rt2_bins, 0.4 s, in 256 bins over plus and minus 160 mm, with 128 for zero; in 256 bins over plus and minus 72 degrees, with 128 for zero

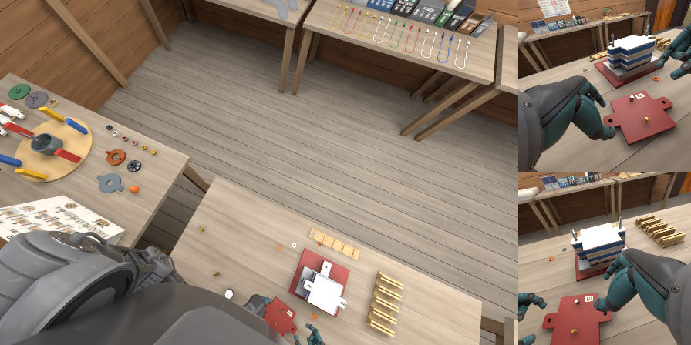R -31 -286 97, 18 59 -79, 85 -49 -17, 29, tips 15 16 124, 15 77 125, 6 43 74, -10 40 66. L -36 -120 51, -7 -41 -91, -98 18 0, 30, tips 15 -16 124, 15 -77 125, 7 -44 74, -10 -40 66. Base. Camera 208 24 995, 30 15 -94, 44 -90 0

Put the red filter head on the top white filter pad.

0 106 138 99 107 122 159 176 128 128 128 128 128 128 128 128 128 128 128 128 128 128 128 128 128 128 177 128 128 128 128 128 128 128 128 128 128 128 128 128 128 128
